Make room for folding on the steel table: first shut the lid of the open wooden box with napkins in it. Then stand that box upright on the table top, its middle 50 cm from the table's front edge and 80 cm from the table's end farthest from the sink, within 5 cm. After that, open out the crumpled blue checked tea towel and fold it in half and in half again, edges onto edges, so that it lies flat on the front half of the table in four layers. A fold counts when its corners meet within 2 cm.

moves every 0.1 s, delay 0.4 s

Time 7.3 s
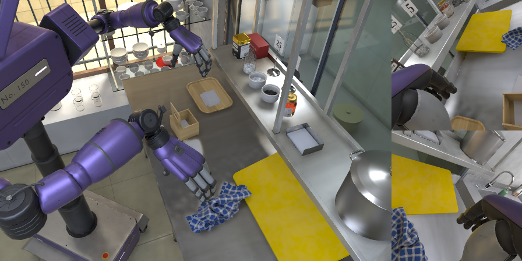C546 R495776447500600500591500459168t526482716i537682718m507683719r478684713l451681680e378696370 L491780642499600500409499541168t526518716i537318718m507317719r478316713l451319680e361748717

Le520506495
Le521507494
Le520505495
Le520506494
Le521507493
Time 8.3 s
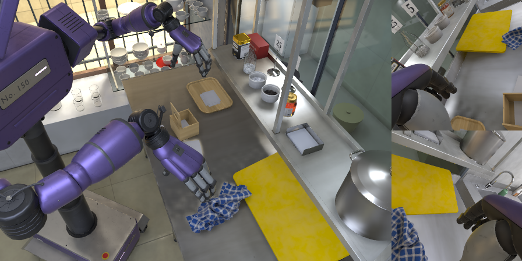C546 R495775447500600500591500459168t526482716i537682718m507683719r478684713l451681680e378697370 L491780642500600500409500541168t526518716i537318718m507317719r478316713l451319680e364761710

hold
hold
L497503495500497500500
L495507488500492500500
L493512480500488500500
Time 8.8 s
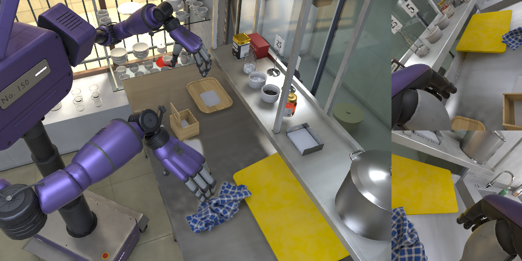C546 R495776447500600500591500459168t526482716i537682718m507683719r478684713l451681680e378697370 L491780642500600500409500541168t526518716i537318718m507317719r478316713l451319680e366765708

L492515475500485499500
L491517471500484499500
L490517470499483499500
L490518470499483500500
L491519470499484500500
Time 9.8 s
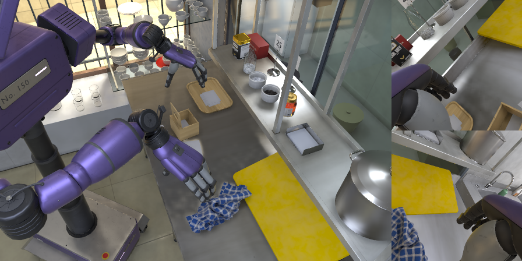C546 R495775447500600500591500459168t526482716i537682718m507683719r478684713l451681680e378697370 L485795620501600501400501491168t526519716i537318718m507317719r478316713l451319680e376763706

L495509488498493502500e540479492
L496510489498493501500e535490487
L497512488498493501500e528510482
L497512488498493501500e523529474
L499515490498494502500
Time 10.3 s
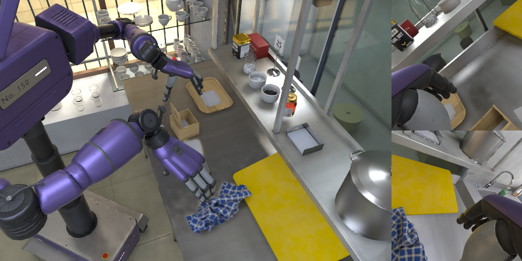C546 R495775447500600500591500459168t526482716i537682718m507683719r478684713l451681680e378697370 L482802609501600502405502469168t526519716i537318718m507317719r478316713l451319680e392751707

L504524496498496502500
L510529502
L513524507499500500500
L514513510
L515504511
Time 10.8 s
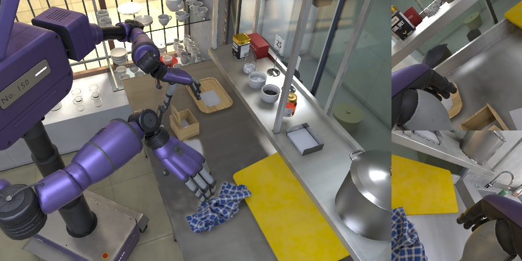C546 R495775447500600500591500459168t526482716i537682718m507683719r478684713l451681680e378697370 L482809603501600501411501454168t526519716i537318718m507317719r478316713l451319680e403755699

L516500511
L517500511
L515501510
L507504505
L496507497
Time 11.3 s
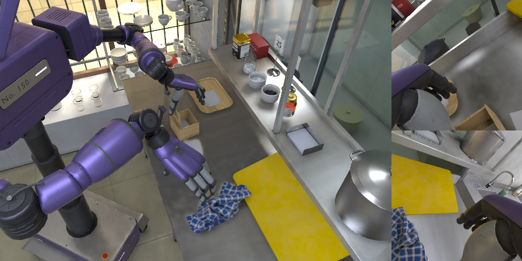C546 R495775447500600500591500459168t526482716i537682718m507683719r478684713l451681680e378697370 L489819605499600501412499453168t526519716i537318718m507317719r478316713l451319680e402757699

L481509488e505522484
L472509482
L474508484
L482506489
L491503496
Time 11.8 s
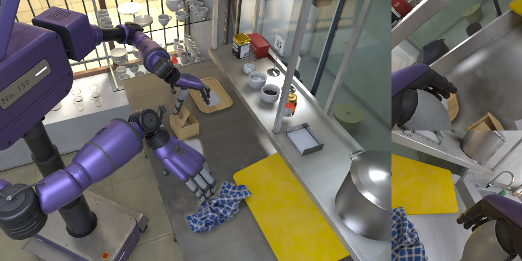C546 R495776447500600500591500459168t526482716i537682718m507683719r478684713l451681680e378697370 L495821607499600500412499453168t526519716i537318718m507317719r478316713l451319680e402757699

hold
hold
hold
hold
hold
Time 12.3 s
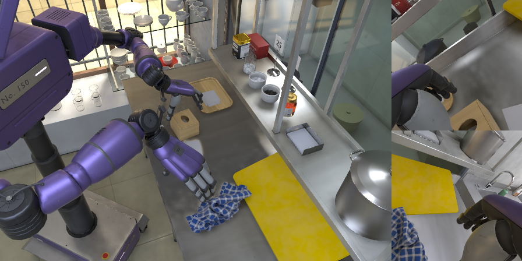C546 R495775447500600500591500459168t526482716i537682718m507683719r478684713l451681680e378697370 L485825600501600501412501453168t526519716i537318718m507317719r478316713l451319680e401764696

L498498502
hold
L498499502
L498500502
hold
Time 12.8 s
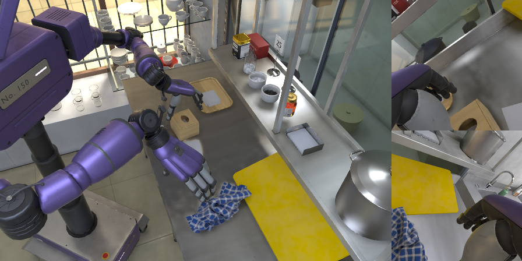C546 R495775447500600500591500459168t526482716i537682718m507683719r478684713l451681680e378697370 L485825600500600500412500453168t526519716i537318718m507317719r478316713l451319680e401763696

L498502502
L498509501
L498519501
L498528502
L498531502t500495501i500505501m500506500r500506500l500504502
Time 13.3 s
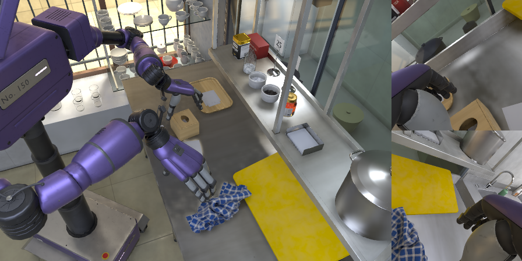C546 R495775447500600500591500459168t526482716i537682718m507683719r478684713l451681680e378697370 L484825600500600500412500453168t526519716i537318718m507317719r478316713l451319680e400763696

L498529501t500497501m500501500e499516490
L498525501t500492502i500505501m500504500r500507500l500505503
L498523502t500493501i500505500m500505500l500499500
L498522501t500494500i500505500m500505500r500505500l500504502
L499519501m500505500l500502501
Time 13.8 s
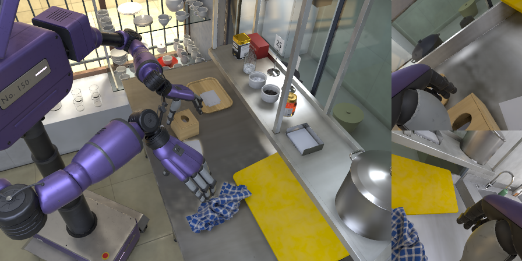C546 R495775447500600500591500459168t526482716i537682718m507683719r478684713l451681680e378697370 L484836600499600501412500453168t526517717i537319719m507318719r478317713l451320681e397767695

L499514501t500498500i500501500m500502500l500502501
Lt499500500m500503500
L498501501
Lt500501500
Lt500495500i500505500m500506500r500506500l500506503
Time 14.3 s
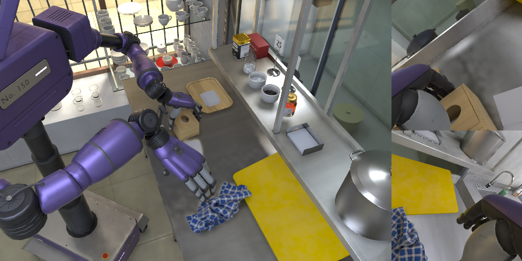C546 R495775447500600500591500459168t526482716i537682718m507683719r478684713l451681680e378697370 L484850600499600500412500453155t527508718i537328719m507326719r478327713l452329685e394771694

Lt500488500i500511500m500512500r500512500l500511505
Lt500489500i500511500m500512500r500512500l500511505
Lt500490500i500511500m500512500r500512500l500499500
Lt500490500i500511500m500512500r500512500
Lt500490500i500510500m500505500r500505500
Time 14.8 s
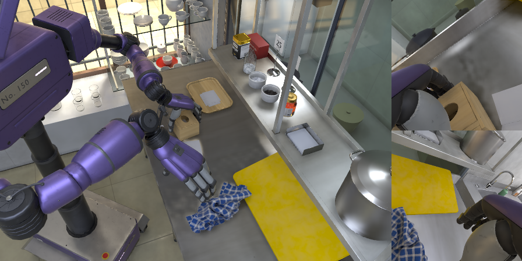C546 R495775447500600500591500459168t526482716i537682718m507683719r478684713l451681680e378697370 L484851600500600500412500453152t526507718i537329720m507329719r478328713l452330686e394772694

Lt500497500i500499500m500499500r500501500l500497499
Lt500489501i500501501m500499500r500501500l500497499
Lt500482501i500505501m500502500
Lm500504500l500501500
Lt500483500i500509500m500506499l500499500
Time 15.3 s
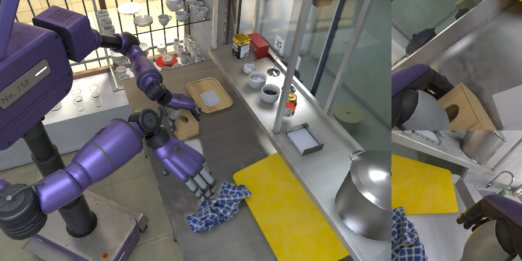C546 R495775447500600500591500459168t526482716i537682718m507683719r478684713l451681680e378697370 L484851600500600500412500453125t527496718i537345719m507345719r478345713l452334687e394772694

Ll500498499
Lt499484500m500505500l500511504
Li500508500l500506503
Ll500511504
hold
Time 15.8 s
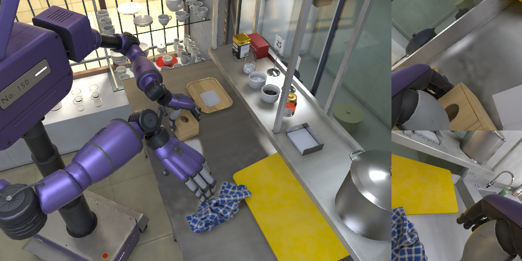C546 R495775447500600500591500459168t526482716i537682718m507683719r478684713l451681680e378697370 L484851600500600500412500453124t527493718i537343720m507343719r478344713l452333687e394772694

hold
L500489501
L503479501
L514472498
L526471494e527508479
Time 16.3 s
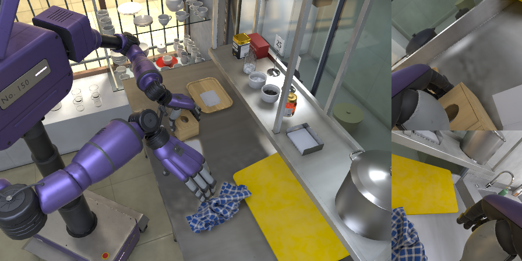C546 R495775447500600500591500459168t526482716i537682718m507683719r478684713l451681680e378697370 L484851600500600500412500453124t527494718i537344719m507344719r478344713l452342690e394772694

L540479491e532514470
L548490489e532519464
R499500500 L550498487e531520462
L550497488
L549496488
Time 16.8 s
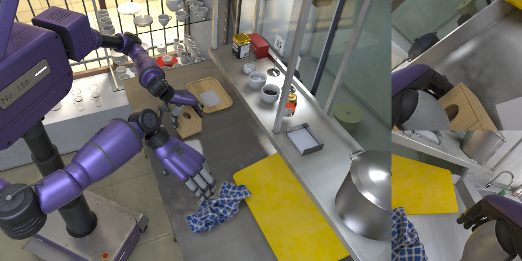C546 R494775447500600500591500459168t526482716i537682718m507683719r478684713l451681680e378697370 L490841599500600500412500453124t527494718i537344719m507344719r478344713l452343690e399771692

L549496487t498483501l501500500
L550497488
L550497488e528506462
L549497488e528503462
L547497488e526503461
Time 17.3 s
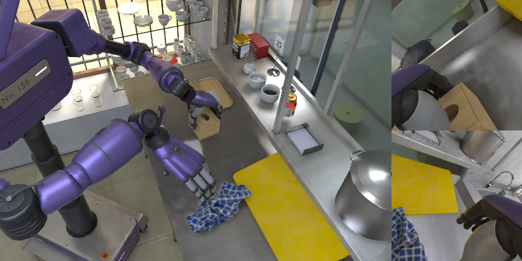C546 R495775447500600500591500459168t526482716i537682718m507683719r478684713l451681680e378697370 L520840592496600501412497453124t527494718i537344719m507344719r478344713l452343690e416778672

L537505490e519506466
L526513494
L512520497
L502519500
L497516500
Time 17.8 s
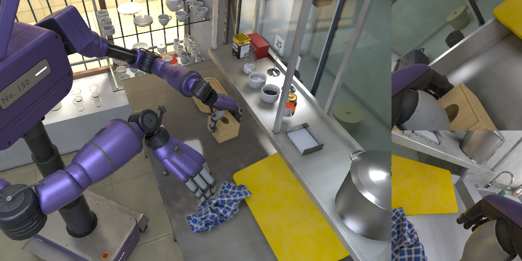C546 R495775447500600500591500459168t526482716i537682718m507683719r478684713l451681680e378697370 L544840586496600501412496453124t526494718i537344719m507344719r478344713l452342690e428779658

L497511501t498487500i500506500m500504499l500501501
L498505501t499496500i500502500m500501500r500501500l500501500
Lt500501500i500499500m500499500r500499500l500499500
Lt500501500i500497500m500497500r500497500l500498499
Lt500502500i500496500m500496500r500495500
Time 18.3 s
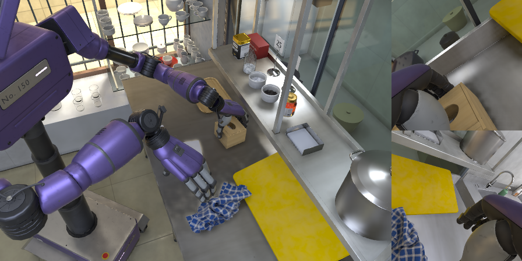C546 R495775447500600500591500459168t526482716i537682718m507683719r478684713l451681680e378697370 L552850584499600500412499453124t526494718i537344719m507344719r478344713l452342690e429782653

Lt500503500i500495500m500495500r500495500l500496499
Lt499511500i500488500m500488500r500487500l501489496
Lt499511500i500490500l500485494
Lt500506500l499488495
Ll498495498
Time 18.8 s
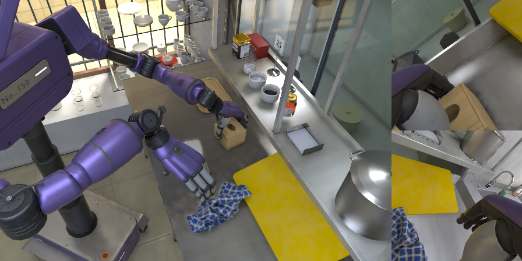C546 R495775447500600500591500459168t526482716i537682718m507683719r478684713l451681680e378697370 L552851584500600500412500453131t527498718i537341719m507341719r478341713l453343691e428782653

hold
hold
hold
hold
L499489501t500508499i500491500m500491500r500490500l500494497
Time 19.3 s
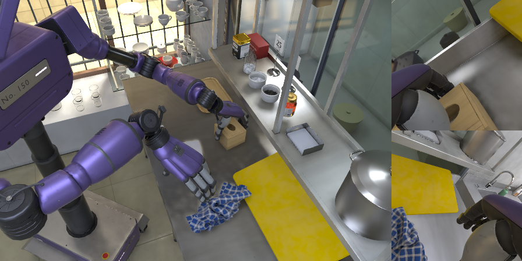C546 R495775447500600500591500459168t526482716i537682718m507683719r478684713l451681680e378697370 L552851584500600500412500453152t526507718i537330719m507330719r478329713l452327684e428783653

L499477501t500511498i500492500m500487500r500487500l500491495
L500465501t500510498r500490500
L497461499i500496499r500496500e516488490
L491464492
L484469482
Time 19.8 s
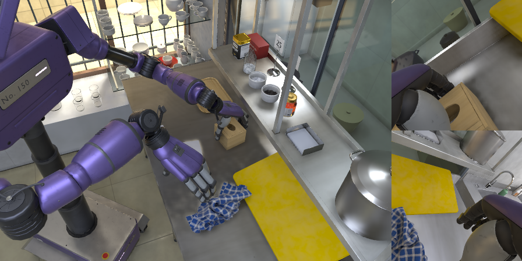C546 R495776447500600500591500459168t526482716i537682718m507683719r478684713l451681680e378697370 L552850584500600500412500453155t526509718i537327720m507328719r478327713l451327684e428782653

L474477471
L468482464
L466486462e511507470
L469488466
L477490474
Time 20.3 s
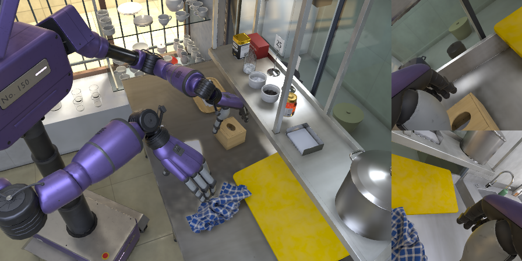C546 R495776447500600500591500459168t526482716i537682718m507683719r478684713l451681680e378697370 L548831579501600500412501453168t526518716i537318718m507317719r478316713l452322681e431779653

L484493482
L492496492
L496499497
hold
hold
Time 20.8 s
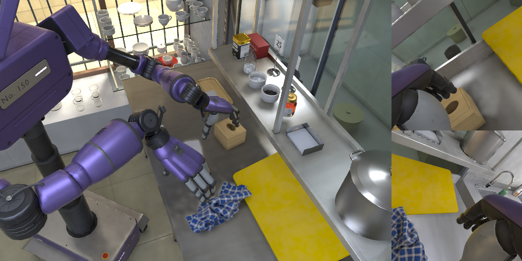C546 R495775447500600500591500459168t526482716i537682718m507683719r478684713l451681680e378697370 L534824563503600501412503452168t526519716i537318718m507317719r478316713l452322681e433782646

hold
hold
hold
L499499500
hold
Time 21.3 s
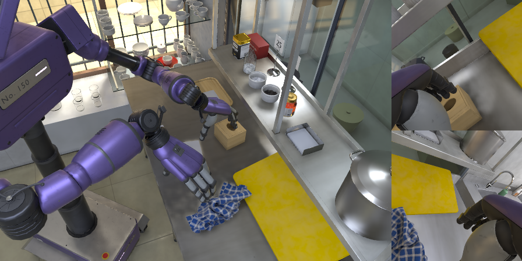C546 R495775447500600500591500459168t526482716i537682718m507683719r478684713l451681680e378697370 L532824561500600500412500453168t526519716i537318718m507317719r478316713l452321681e433782644

hold
hold
hold
hold
hold
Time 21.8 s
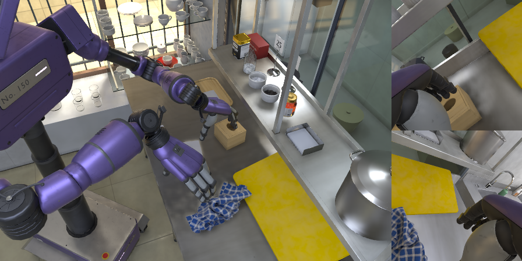C546 R495776447500600500591500459168t526482716i537682718m507683719r478684713l451681680e378697370 L532824560500600500412500453168t526519716i537318718m507317719r478316713l452321681e433782644

hold
hold
hold
hold
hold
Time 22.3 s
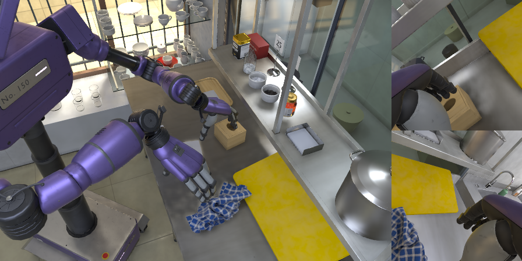C546 R495775447500600500591500459168t526482716i537682718m507683719r478684713l451681680e378697370 L532824560500600500412500453168t526519716i537318718m507317719r478316713l452321681e433782644

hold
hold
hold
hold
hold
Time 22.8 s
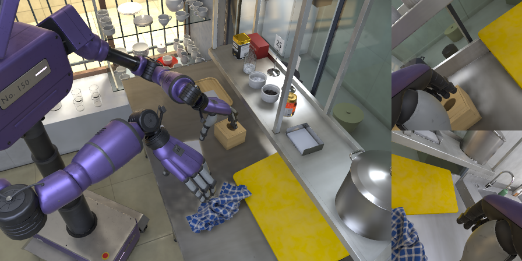C546 R495775447500600500591500459168t526482716i537682718m507683719r478684713l451681680e378697370 L532824560500600500412500453168t526519716i537318718m507317719r478316713l452321681e433782644

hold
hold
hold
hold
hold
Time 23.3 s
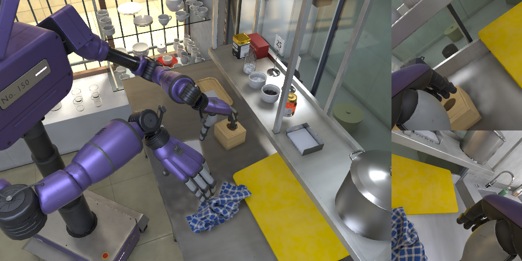C546 R495775447500600500591500459168t526482716i537682718m507683719r478684713l451681680e378697370 L532824560500600500412500453168t526519716i537318718m507317719r478316713l452321681e433782644

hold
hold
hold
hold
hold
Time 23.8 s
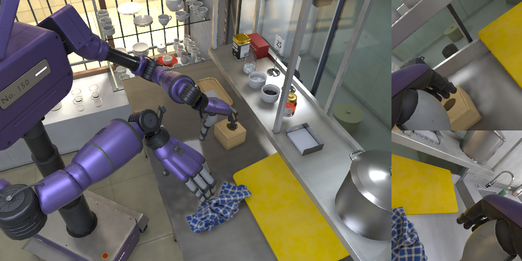C546 R495775447500600500591500459168t526482716i537682718m507683719r478684713l451681680e378697370 L532824560500600500412500453168t526519716i537318718m507317719r478316713l452321681e433782644

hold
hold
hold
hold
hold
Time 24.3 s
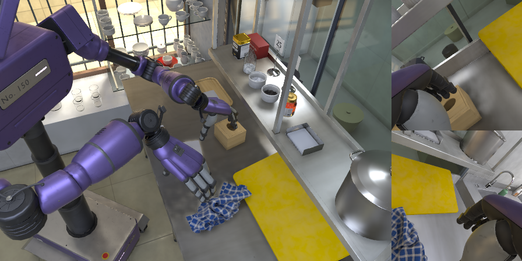C546 R495775447500600500591500459168t526482716i537682718m507683719r478684713l451681680e378697370 L532824560500600500412500453168t526519716i537318718m507317719r478316713l452321681e433782644

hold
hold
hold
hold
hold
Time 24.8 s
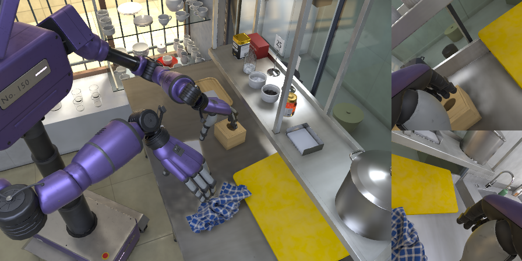C546 R495775447500600500591500459168t526482716i537682718m507683719r478684713l451681680e378697370 L532824560500600500412500453168t526519716i537318718m507317719r478316713l452321681e433782644

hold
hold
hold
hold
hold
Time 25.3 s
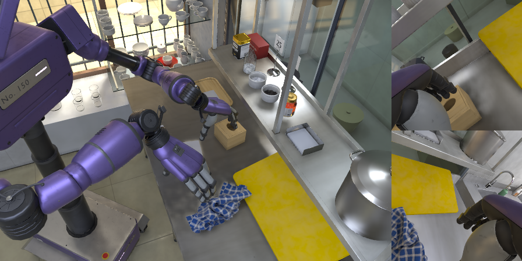C546 R495775447500600500591500459168t526482716i537682718m507683719r478684713l451681680e378697370 L532824560500600500412500453168t526519716i537318718m507317719r478316713l452321681e433782644

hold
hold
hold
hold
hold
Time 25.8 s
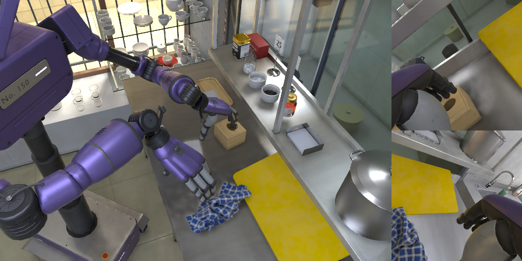C546 R495775447500600500591500459168t526482716i537682718m507683719r478684713l451681680e378697370 L532824560500600500412500453168t526519716i537318718m507317719r478316713l452321681e433782644

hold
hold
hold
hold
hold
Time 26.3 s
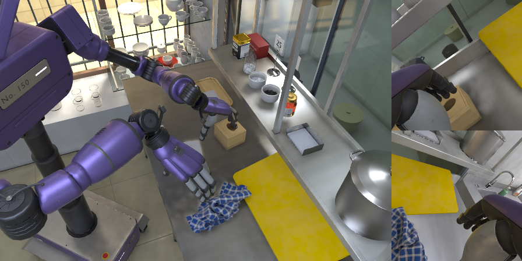C546 R495775447500600500591500459168t526482716i537682718m507683719r478684713l451681680e378697370 L532824560500600500412500453168t526519716i537318718m507317719r478316713l452321681e433782644

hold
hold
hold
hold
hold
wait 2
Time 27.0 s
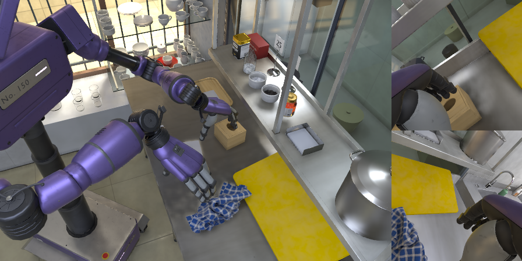C546 R495775447500600500591500459168t526482716i537682718m507683719r478684713l451681680e378697370 L532824560500600500412500453168t526519716i537318718m507317719r478316713l452321681e433782644

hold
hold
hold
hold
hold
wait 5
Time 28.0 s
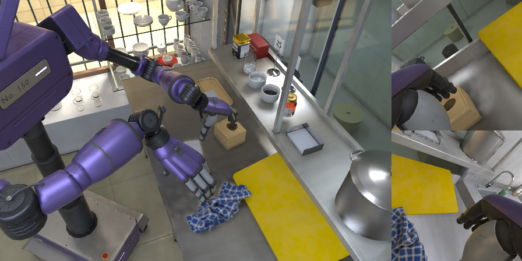C546 R495775447500600500591500459168t526482716i537682718m507683719r478684713l451681680e378697370 L532824560500600500412500453168t526519716i537318718m507317719r478316713l452321681e433782644

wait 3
Lm500501500
Li497500500m500521501r500511501l499500500
Li494500499m501574478r500556495l502529510
Li491500499m503599436r503605453l508583498
L498499500i493499499m503577421r504594417l513607453
Lm503533441r504552418l508574420
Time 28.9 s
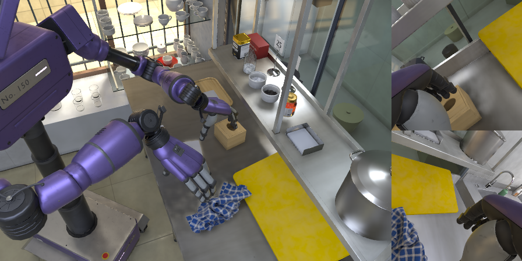C546 R495775447500600500591500459168t526482716i537682718m507683719r478684713l451681680e378697370 L532824560500600500412500453168t526519716i536318718m507321720r478318713l452322681e433782644

Lr502511455l504525429
Lm501502489l500500466
Lm500500493r501500496
Lr500500496l501500497
Lr500500496l501500498
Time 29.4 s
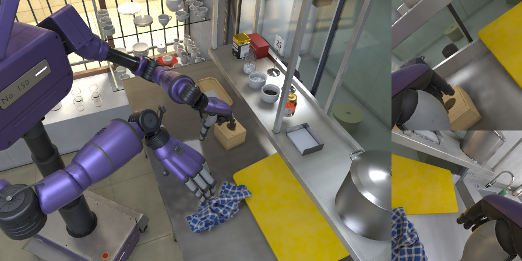C546 R495775447500600500591500459168t526482716i537682718m507683719r478684713l451681680e378697370 L532824560500600500412500453122t526519716i527319718m510424639r482430629l463434625e433782644

Lr500500496
Lr500500497l500500499
Ri499500500m500497500 Lr500499497
Ri496500500m500466497r500482502l500496502
Ri493500499m501423474r501428488l503461511
